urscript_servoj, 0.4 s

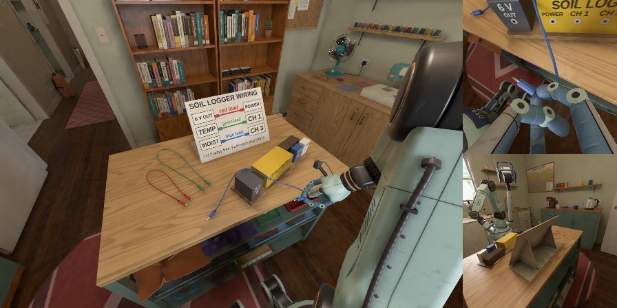R joints 68 13 128 52 61 -6, 233 -248 877, 45 37 -81, -6 -89 -45, 14, tips 0 28 102, 8 -1 141, -8 -1 141. Torso joints 155. Base. Camera 54 167 1413, 65 -38 -66, -51 -86 0
servoj([1.1837, 0.2328, 2.2330, 0.9116, 1.0716, -0.1011])
rq_move(230)
set_thumb([0.000, 0.028, 0.102])
set_index([0.008, -0.001, 0.141])
set_middle([-0.008, -0.001, 0.141])
set_torso([0.155])
set_base([0.000, 0.000, 0.0000])

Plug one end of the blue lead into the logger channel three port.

servoj([1.1569, 0.2164, 2.1446, 0.8487, 1.0758, 0.3081])
rq_move(224)
set_index([-0.011, -0.003, 0.131])
set_middle([0.010, -0.003, 0.130])
set_base([0.000, 0.000, -0.0001])
